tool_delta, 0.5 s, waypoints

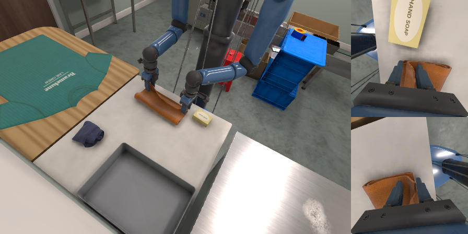R -64 767 781, 0 100 0, 58 0 81, 36. L 146 767 630, 0 100 0, -58 0 -81, 36. Base. Camera 800, 9 80 59, 99 -11 0

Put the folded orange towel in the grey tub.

R500498460500500505499 L500502460501500495500 B500500500
